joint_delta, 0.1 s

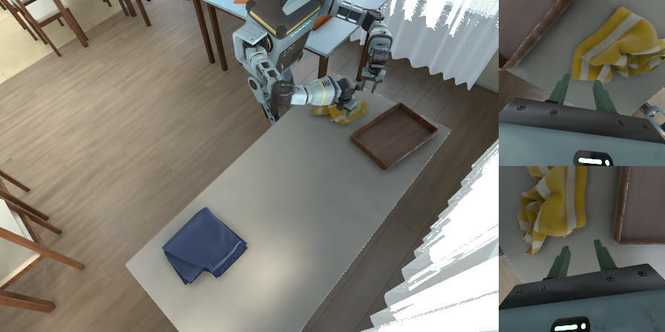R joints 105 29 -97 89 -86 73 -31, 517 -100 138, -2 18 -98, 100 0 -2, 46. L joints 92 28 -78 88 -101 88 -8, 525 113 138, 0 -12 -99, -92 -40 5, 45. Torso joints 470. Base. Camera 1021 -1134 1404, -44 31 -84, 71 69 -11

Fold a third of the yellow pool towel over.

R481471499466499487507497 L482513498501493482500500 B500500500
